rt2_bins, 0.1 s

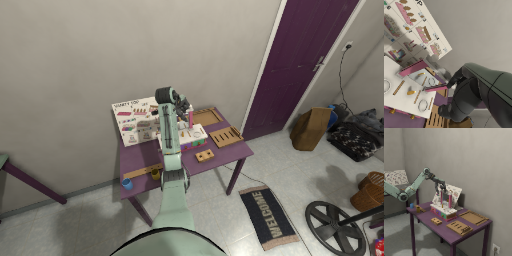R 726 -257 284, -8 -43 -90, 96 -29 5, 35, tips 19 19 149, 21 93 151, 8 52 89, -13 48 79. Base. Head -23 43. Camera 106 -33 805, 67 -29 -69, -40 -92 0

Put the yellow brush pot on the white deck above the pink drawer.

0 117 139 117 133 125 128 175 128 128 128 128 128 128 128 128 128 128 128 128 128 128 128 128 128
